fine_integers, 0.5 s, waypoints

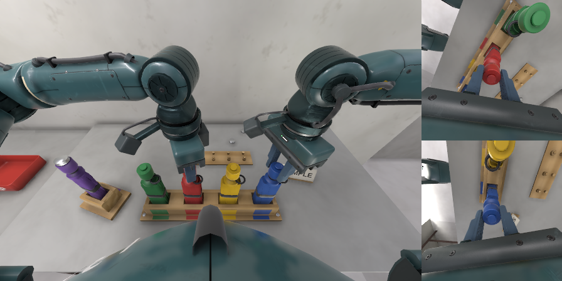R 308 -151 207, 0 0 -100, 94 34 0, 31. L 307 50 207, -1 0 -100, 94 35 -1, 31. Base. Head 0 45. Camera 111 0 497, 71 0 -71, 0 -100 0
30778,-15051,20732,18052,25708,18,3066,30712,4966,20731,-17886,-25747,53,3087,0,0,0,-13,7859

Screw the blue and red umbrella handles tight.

30778,-15057,20731,21321,23062,18,2564,30748,4960,20730,-21201,-23087,29,2589,5,3,1,-17,7859
